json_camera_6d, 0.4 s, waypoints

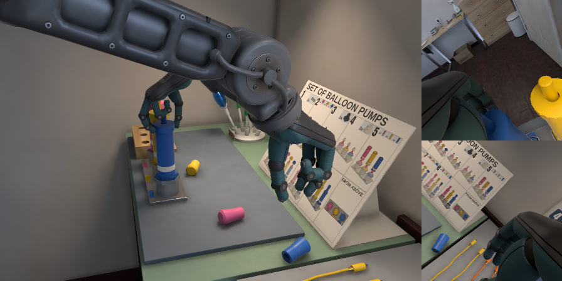R 123 70 542, 0 92 39, 85 -20 48, 26, tips 15 26 125, 24 67 126, 6 68 125, -10 40 66. L -116 -38 905, 1 93 38, 93 -15 35, 45, tips 15 -15 124, 24 -75 125, 6 -76 125, -11 -43 56. Base. Camera 1285, -1 -92 -38
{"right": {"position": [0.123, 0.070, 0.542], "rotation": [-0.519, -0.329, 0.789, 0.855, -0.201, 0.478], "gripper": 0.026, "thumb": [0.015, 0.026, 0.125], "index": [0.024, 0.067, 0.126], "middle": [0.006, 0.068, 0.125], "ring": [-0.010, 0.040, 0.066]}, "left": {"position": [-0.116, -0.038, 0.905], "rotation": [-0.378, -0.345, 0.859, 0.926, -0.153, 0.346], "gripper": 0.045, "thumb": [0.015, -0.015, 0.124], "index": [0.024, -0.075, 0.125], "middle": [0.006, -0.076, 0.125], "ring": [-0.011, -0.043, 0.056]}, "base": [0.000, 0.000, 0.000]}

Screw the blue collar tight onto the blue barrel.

{"right": {"position": [0.123, 0.071, 0.541], "rotation": [-0.519, -0.329, 0.789, 0.855, -0.201, 0.478], "gripper": 0.026, "thumb": [0.015, 0.026, 0.125], "index": [0.024, 0.068, 0.126], "middle": [0.006, 0.068, 0.125], "ring": [-0.010, 0.040, 0.066]}, "left": {"position": [-0.116, -0.038, 0.904], "rotation": [-0.738, -0.245, 0.628, 0.674, -0.294, 0.678], "gripper": 0.057, "thumb": [0.015, -0.009, 0.124], "index": [0.024, -0.083, 0.125], "middle": [0.006, -0.083, 0.125], "ring": [-0.011, -0.042, 0.058]}, "base": [0.000, 0.000, 0.000]}
